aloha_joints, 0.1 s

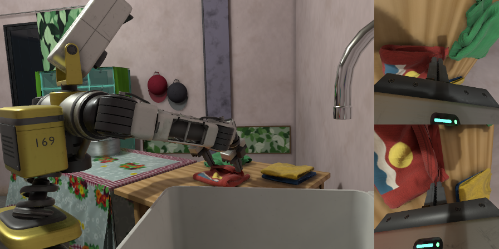R joints 74 15 -76 52 -121 62 -50, 672 -105 60, 46 10 -88, 89 -3 46, 3. L joints 74 5 -75 43 58 -61 -54, 676 51 61, 46 -11 -88, 89 -3 46, 3. Torso joints 307. Base. Camera -324 -832 400, 69 71 -12, 71 -70 -5
[1.295, 0.091, -1.311, 0.752, 1.011, -1.073, -0.935, 0.02, 1.283, 0.259, -1.330, 0.914, -2.107, 1.078, -0.880, 0.03, 0.307, 0.000, 0.000, 0.000]

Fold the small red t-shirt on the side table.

[1.284, 0.093, -1.316, 0.754, 0.996, -1.054, -0.927, 0.01, 1.272, 0.262, -1.340, 0.920, -2.127, 1.056, -0.867, 0.00, 0.307, 0.000, 0.000, 0.000]
